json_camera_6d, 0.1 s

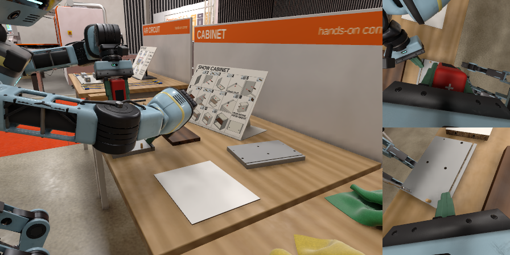R -153 47 910, -61 59 53, 44 -30 85, 0. L -230 -87 785, 17 99 3, -87 16 -46, 42. Base. Camera 1139, 1 -94 -33
{"right": {"position": [-0.153, 0.047, 0.910], "rotation": [-0.658, -0.749, 0.079, 0.440, -0.298, 0.847], "gripper": 0.000}, "left": {"position": [-0.230, -0.087, 0.785], "rotation": [0.456, -0.054, -0.888, -0.874, 0.161, -0.458], "gripper": 0.042}, "base": [0.000, 0.000, 0.000]}

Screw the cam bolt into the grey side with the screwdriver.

{"right": {"position": [-0.153, 0.052, 0.912], "rotation": [-0.659, -0.748, 0.085, 0.442, -0.292, 0.848], "gripper": 0.000}, "left": {"position": [-0.229, -0.071, 0.791], "rotation": [0.449, -0.050, -0.892, -0.880, 0.150, -0.451], "gripper": 0.032}, "base": [0.000, 0.000, 0.000]}
